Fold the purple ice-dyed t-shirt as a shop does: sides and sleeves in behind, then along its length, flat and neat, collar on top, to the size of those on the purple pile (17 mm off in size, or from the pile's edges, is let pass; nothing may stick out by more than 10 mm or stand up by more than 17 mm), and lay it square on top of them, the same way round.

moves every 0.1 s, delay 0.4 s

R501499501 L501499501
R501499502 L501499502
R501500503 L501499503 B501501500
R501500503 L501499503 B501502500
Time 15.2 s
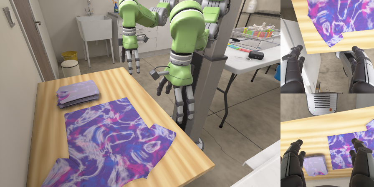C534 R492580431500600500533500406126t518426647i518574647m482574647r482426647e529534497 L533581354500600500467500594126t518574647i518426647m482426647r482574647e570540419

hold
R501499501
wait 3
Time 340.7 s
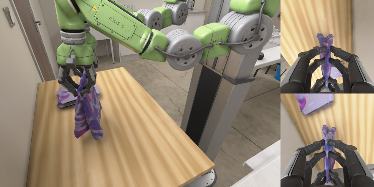C534 R452567382493600499598507519003t518489644i518508644m482509644r482491644e513530431 L458567353493600499402493481002t519511645i518493643m482492644r482509644e534536360

R492500499501500491500e479481491 L493500500502499491500
R493500500501500493500 L494500499502499492500
R495500500501499494500i500468479 L496500499501500494500m500533479
R498501501501499496500 L499501500
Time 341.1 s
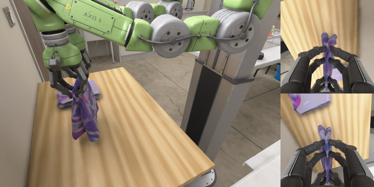C534 R448568381509600502598491520003t518490644i518508644m482509644r482491644e504523427 L454568352509600502402509480002t519511644i518493643m482492644r482509644e524527359

L500498501500500499500
L502498501
hold
hold
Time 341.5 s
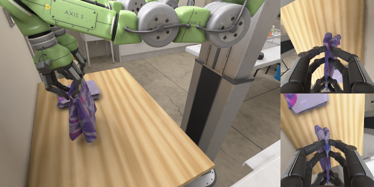C534 R445569381520598504596480521003t518490644i518508644m482509644r482491644e496517424 L451569352520598504404520480002t519511644i518493644m482491644r482509644e516519358

hold
R501499500
hold
hold
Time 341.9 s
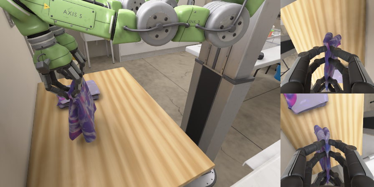C534 R445568381520598504596480521003t518490644i518508644m482509644r482491644e495516423 L452568352520598504404521480002t519511644i518493644m482491644r482509644e515518358

hold
hold
hold
hold
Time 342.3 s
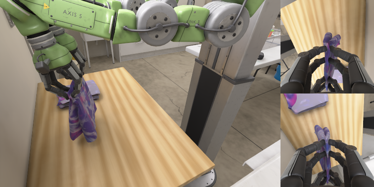C534 R445568381520598504596480521003t518490644i518508644m482509644r482491644e495516423 L451569352520598504404521480002t519511644i518493644m482491644r482509644e515518358

hold
hold
hold
B495499500
B482496500
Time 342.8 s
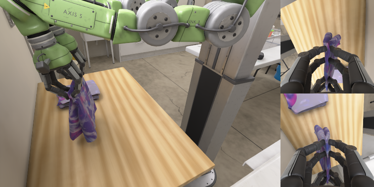C534 R445568381520598504596480521003t518490644i518508644m482509644r482491644e495516423 L452568352520598504404521480002t519511644i518493644m482491644r482509644e515518358

B466492500
B453489500
B446487500
B443487499
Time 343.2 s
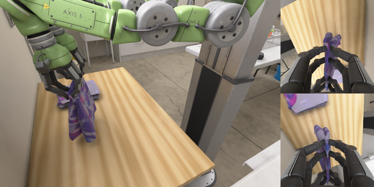C534 R445568381520598504596480521003t518490644i518508644m482509644r482491644e496516423 L452569352520598504404521480002t519511644i518493644m482491644r482509644e516518358

B447488499
B457490500
B473493500
B489497500
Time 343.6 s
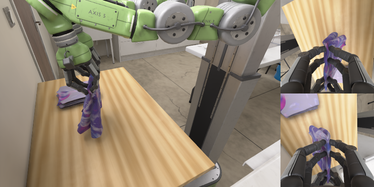C534 R460568390520598504596480521003t518490644i518508644m482509644r482491644e511516433 L467569361520598504404521480002t519511644i518493644m482491644r482509644e531518368

hold
hold
hold
hold
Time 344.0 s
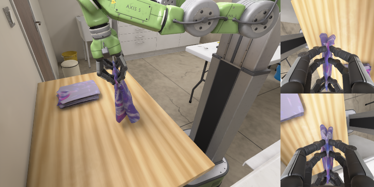C534 R478567402519598504596480521003t518490644i518508644m482509644r482491644e526516443 L484567373520598504404520480002t519511644i518493644m482491644r482509644e546518378

hold
hold
hold
hold
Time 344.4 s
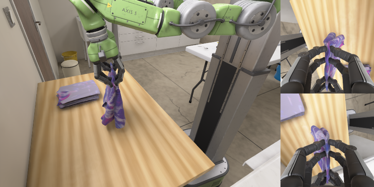C534 R475569400520598505596479520003t518490644i518508644m482509644r482491644e526516443 L481569371521598504404521480002t519511644i518493644m482491644r482509644e546518378

hold
hold
hold
hold
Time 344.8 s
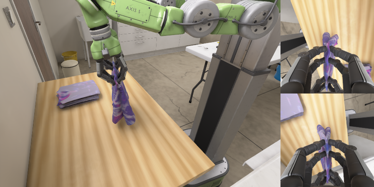C534 R477568401520598504596480521003t518490644i518508644m482509644r482491644e527516443 L484568372520598504404520480002t519511644i518493644m482491644r482509644e547518378

hold
hold
hold
hold
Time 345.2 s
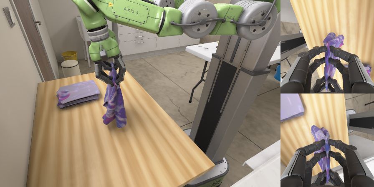C534 R476568401520598504596479520003t518490644i518508644m482509644r482491644e527516443 L482569372520598504404521480002t519511644i518493644m482491644r482509644e546518378

hold
hold
hold
hold
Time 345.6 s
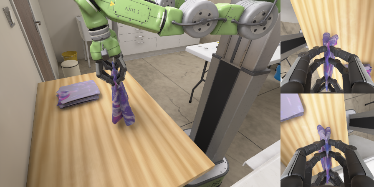C534 R477568401520598504596480520003t518490644i518508644m482509644r482491644e527516443 L483568372520598504404521480002t519511644i518493644m482491644r482509644e546518378

hold
hold
hold
R506499500500500501500 L506499500500500501500
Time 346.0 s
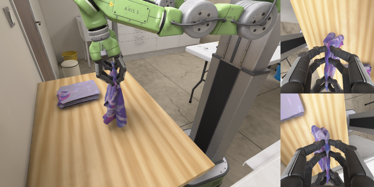C534 R476568401520598504596480520003t518490644i518508644m482509644r482491644e527516443 L483569372520598504404521480002t519511644i518493644m482491644r482509644e547518378

R511499499500499502500 L512499499500499502500
R515499499499499502500 L516499499499499502500
R516498499499499502500 L517498499499499502500
R516499500500499502500 L517499500499499502500
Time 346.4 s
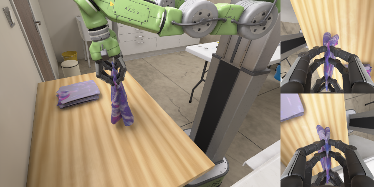C534 R477568401520598504596480520003t518490644i518508644m482509644r482491644e527516443 L483569372520598504404521480002t519511644i518493644m482491644r482509644e546518378

R515499500500498503500 L517500500500498502500
R515500500499498503500 L517499500500498503500
R516499500499498503500 L518499500499499503500
R517499501 L519499501499499503500
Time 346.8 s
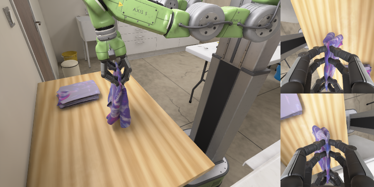C534 R481568400517598503596483522003t518490644i518508644m482509644r482491644e532518445 L488568372517598503404517479002t519511644i518493644m482491644r482509644e553521378

R518499502500499503500 L519499503499498502500
R518499502499498503500e517501508 L519499503499498503500
R518499503499498503500e517501509 L520500503499498503500
R517499504499498503500e516503509 L521500504499498503500
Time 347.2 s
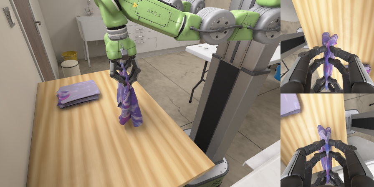C534 R487568400513599503596487524003t519490644i518508644m482509644r482491644e538521447 L494568371513599503404513477002t519511644i518493644m482491644r482509644e561524379

R518501505499498504500e516509509 L520500505499498503500
R518500505499497504500e517509510 L520500506499498503500
R519500506499497503500e516510511 L520500506499498503500e526499503
R519499506499498503500e516510511 L521500507499498503500e526500503
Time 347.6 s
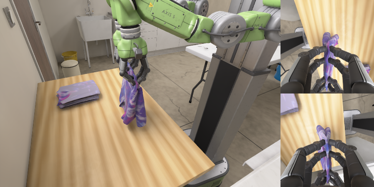C534 R494568401508600502596492526003t519490644i518508644m482509644r482491644e545522451 L502568372508600502404508474002t519511644i518493644m482492644r482509644e571527380

R519500507499498504500e516512511 L521500507499497503500e514500502
R519501508499497504500 L522501508499497503500
R518500508499497504500 L522499509499498504500
R519500509499497503500 L522500510499498504500
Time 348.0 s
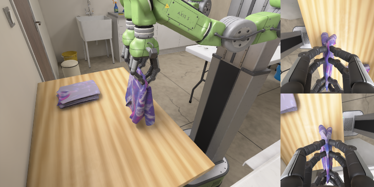C534 R501568403503600501595497530003t519490644i518508644m482509644r482491644e552526455 L510568374503600500404503471002t519511644i518493643m482492644r482509644e581529382

R520500510499497503500 L522501511499497504500
R520501510499498504500 L523501511499497504500
R520501510499498504500 L523501511498497504500
R520501511499497504500 L523501512498497504500t500477487
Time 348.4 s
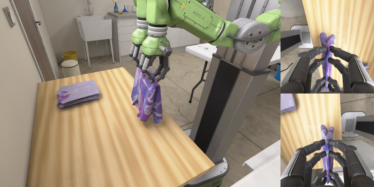C534 R508568406497600499594504533003t519490644i518508644m482509644r482491644e559530461 L518568378497600499405497468002t519511644i518493643m482492644r482509644e592532383

R520501511498497504500 L523502512498497504500
R521501512498497504500 L523501512499497504500
R522501512499497504500 L524501513499497504500
R522502511499497505500 L525501513498497504500
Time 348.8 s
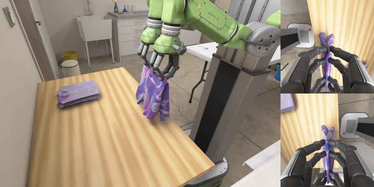C534 R516569410491600497593509536003t519489644i518508644m482509644r482491644e567533468 L527569382491600496407490464002t519511644i518493643m482492644r482509644e604535384

R522502511498497505500 L525502512498497504500
R521503511498497504500 L524503512499497503500
R520504511499497503500 L523504512499498503500
R519506510 L521506511499498502500
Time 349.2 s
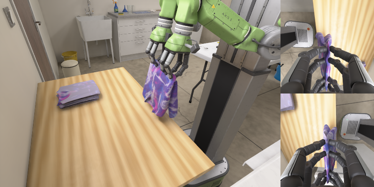C534 R524569414485599493590516540003t519489644i518508644m482509644r482491644e574536477 L536569387485599493410483461002t518511645i518493643m482492644r482509644e616537383

R518508509500498500500 L520508509
R516511508501498499500 L517511508501498498500
R514514507501498497500 L514514507501498497500
R511517505502499495500 L511517506502499495500
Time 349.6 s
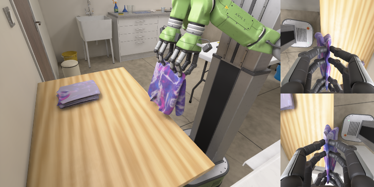C534 R533570419479597490587523543003t519489644i518508644m482509644r482491644e579539488 L546570392480597490412478458002t518511645i518494643m482492644r482509644e627538378

R508519504503500494500 L509519504503500494500
R506521503504500493500 L506520503504500493500
R504521502503500493500 L504521502504500493500
R502521501503500493500 L502521501504500493500
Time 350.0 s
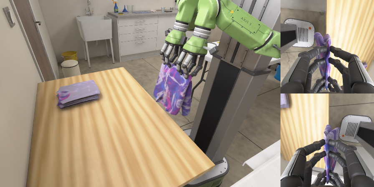C534 R540575422481598490587522545003t519489644i518508644m482509644r482491644e581541494 L553575396481598490413478455002t518511645i518494643m482492644r482509644e632540374

R501520501503500494500 L501520500503500493500
R499519500503500494500 L499519500503500493500
R499519500503500494500 L499519500503500494500
R498519500503500494500 L498519499503500494500
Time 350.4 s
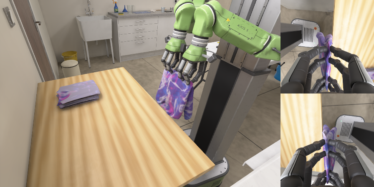C534 R543583424490599495588511546003t519489644i518508644m482509644r482491644e582542493 L556583397490599495412489455002t518511645i518493643m482492644r482509644e632541375

R498518499503500494500 L498518499503500494500
R497517499503500494500 L497516498503500495500
R497516499503499494500 L497516499503500495500
R497515499502499495500 L497516498503500495500
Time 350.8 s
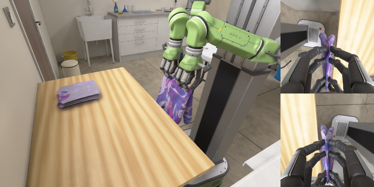C534 R543592424499600500589501546003t519489644i518508644m482509644r482491644e581544490 L557592397500600499411499455002t518511645i518493643m482492644r482509644e630543378

R497514498502500495500 L497515498502500495500
R496514498502500495500 L497513498502500495500
R496513499502500495500 L497512499502500496500
R496512499502500496500 L496512498502499496500
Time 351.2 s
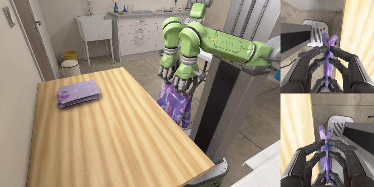C534 R542599424508600504588491546003t519490644i518508644m482509644r482491644e579546485 L556599397508600504411509455002t518511644i518493643m482492644r482509644e626545381

R497511498502500496500 L496512498502500496500
R497510498502500496500 L496510498502500496500
R497509498502500497500 L497509499502500496500
R498505499501500498500 L498505499
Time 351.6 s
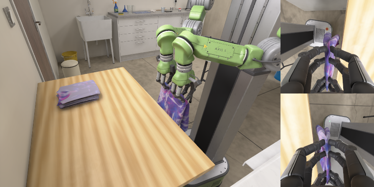C534 R540605423515599508587483545003t519490644i518508644m482509644r482491644e576548481 L555605396515599507412517455002t518511644i518493644m482492645r482509644e621546383

hold
R501500501
hold
hold
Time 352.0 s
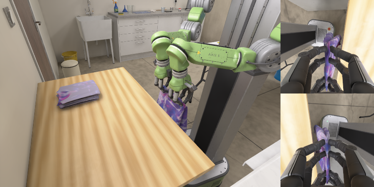C534 R539609422521597511586477545003t519490644i518508644m482509644r482491644e573548477 L553609395521597510413523456002t518511644i518493644m482492645r482509644e616548384

hold
hold
hold
hold
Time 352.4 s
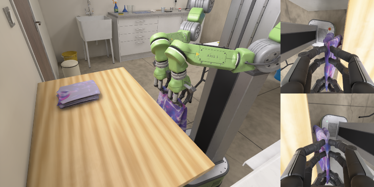C534 R539610422521597511586476545003t519490644i518508644m482509644r482491644e573549476 L553610395522597511413524456002t518511644i518493644m482492645r482509644e616548384

hold
hold
hold
R500502500 L500502500
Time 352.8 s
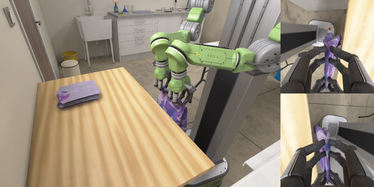C534 R539610422521597511586476545003t519490644i518508644m482509644r482491644e573549476 L553610395522597511413524456002t518511644i518493644m482492645r482509644e616548384

R499504500501500499500 L500505500501500499500
R498506500501500498500 L499506500501500498500
R498507499501500498500 L498506499501500497500
R498508499501500497500 L497507498501500497500
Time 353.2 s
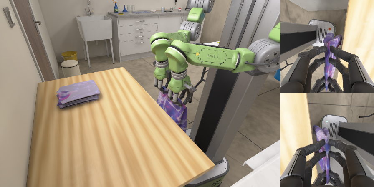C534 R539610422521597511586476545003t519490644i518508644m482509644r482491644e573549476 L553610395521597511413524456002t518511644i518493644m482492645r482509644e616548384

R497507498501499497500 L497508498501499497500
R497508498502499497500 L497508499502499497500
R496508498502500497500 L497508499502500497500
R495508498502500497500 L495508498502500497500
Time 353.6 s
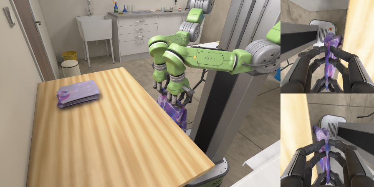C534 R538613422524596512586473544003t519490644i518509644m482509644r482491644e571549475 L552613395525596512414527457002t518511644i518493644m482492645r482509644e614549384

R494508498501500496500 L494508497501500497500i500531480
R494508497501500496500 L493508496501500496500
R493508496502500497500 L493508496502500496500
R492508496502500497500 L492507496502500497500
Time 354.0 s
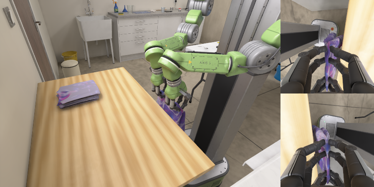C534 R536616421528595515584468543003t519490644i518509644m482509645r482491644e568550471 L551616394529595515416532457002t518511644i518493644m482491645r482509644e610550384

R491506496501500497500 L492507496501500498500
R491505496501500498500 L491505496501500498500
R491504495501500498500 L490504495501500498500
R490503495 L490503495
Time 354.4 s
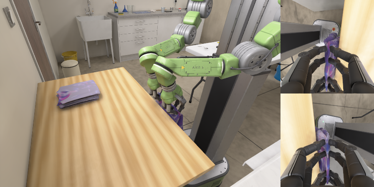C534 R534620419533593518582462543003t519490644i518509645m482509645r482491644e564550466 L548620393534592517418538458002t518511644i518493644m482491645r482509644e603551384

R489502495 L490502495500500499500
R489501495500500500500 L489500495
R489500495 L489500494
R488499494 L489500494
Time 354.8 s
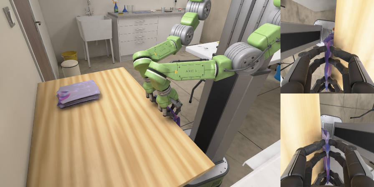C534 R530622417537591519581458542003t519490644i518509645m482509645r482491644e559550461 L544622390537591519419542459002t518511644i518493644m482491645r482508644e597551384

R488500494 L488500495
R489500495 L488500495
R489499495 L489500495
R489499495 L489499495
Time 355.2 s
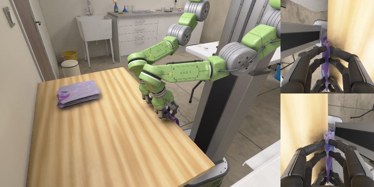C534 R525623415537591519581458542003t519490644i518509645m482509645r482491644e554549457 L539623388538591519419542459002t518511644i518493644m482491645r482508644e591551383

R489499495 L490499495500500501500
R490500495500500501500 L490499495
R490499495 L490499495499500501500
R490499495499500501500 L490499495499500501500
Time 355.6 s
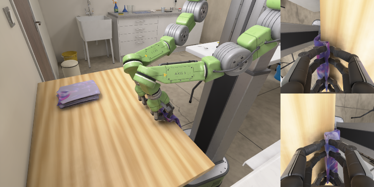C534 R520623412537591519581458542003t519490644i518509645m482509645r482491644e550548454 L534623386538591519419542459002t518511644i518493644m482491645r482508644e586551382

R491499495499500501500 L490499495
R491499495 L491499496499500501500
R491499496499499502500 L491499496
R492499497 L491499496499500502500
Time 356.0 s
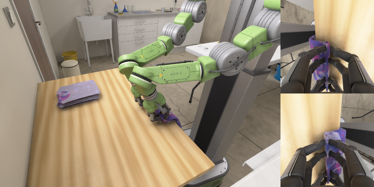C534 R515623410537591519581459541003t519490644i518509645m482509645r482491644e546547451 L529623383537591518419541459002t518511644i518493644m482491645r482508644e582551381

R492499497499500502500 L492498496
R492499496 L493499496
R493499496 L493499496499499502500
R493499497499500501500 L494499497
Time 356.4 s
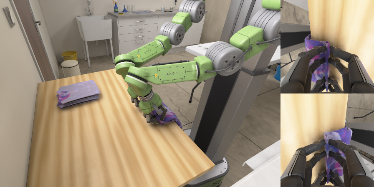C534 R511623408535592518582461542003t519490644i518509645m482509645r482491644e543546448 L525623381536592518418540458002t518511644i518493644m482491645r482508644e578550381

R494499498499500502500 L494499497
R495499498 L494499498500500501500
R496499498 L496500498
R497499499 L498499499499500501500
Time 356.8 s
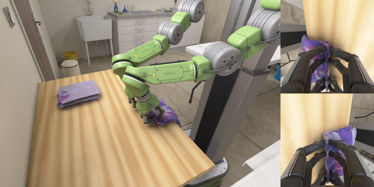C534 R508623406534592518582462542003t519490644i518509645m482509645r482491644e541545447 L522623379534593517418538458002t518511644i518493644m482491645r482509644e576550380

hold
hold
hold
hold
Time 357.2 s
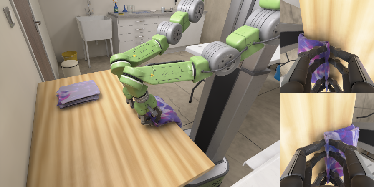C534 R505623405532593517583463543003t519490644i518509645m482509645r482491644e540544446 L519623378533593517417537458002t518511644i518493644m482491645r482509644e574550379

hold
hold
hold
hold
